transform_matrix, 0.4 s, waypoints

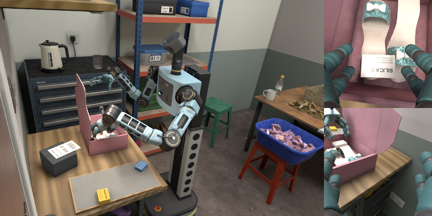R 455 -278 213, 66 74 -14, 75 -64 16, 112, tips 19 -66 131, 19 66 131, -19 66 131, -19 -66 131. L 538 105 112, 9 -62 -78, -99 -15 0, 71, tips 18 44 131, 19 -42 131, -19 -43 131, -19 44 131. Base. Camera 768 1182 823, -43 -78 -45, -90 43 9
right matrix: -0.029 0.753 0.657 0.455 0.216 -0.637 0.740 -0.278 0.976 0.163 -0.144 0.213; gripper: 0.112; thumb: 0.019 -0.066 0.131; index: 0.019 0.066 0.131; middle: -0.019 0.066 0.131; ring: -0.019 -0.066 0.131
left matrix: 0.120 -0.989 0.090 0.538 -0.773 -0.150 -0.617 0.105 0.623 0.005 -0.782 0.112; gripper: 0.071; thumb: 0.018 0.044 0.131; index: 0.019 -0.042 0.131; middle: -0.019 -0.043 0.131; ring: -0.019 0.044 0.131
base: 0.000 0.000 0.000

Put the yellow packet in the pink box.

right matrix: -0.030 0.753 0.657 0.455 0.217 -0.637 0.740 -0.277 0.976 0.165 -0.144 0.213
left matrix: 0.509 -0.761 0.403 0.543 -0.593 -0.649 -0.476 0.227 0.623 0.003 -0.782 0.147; gripper: 0.078; thumb: 0.018 0.047 0.131; index: 0.019 -0.047 0.131; middle: -0.019 -0.047 0.131; ring: -0.019 0.047 0.131
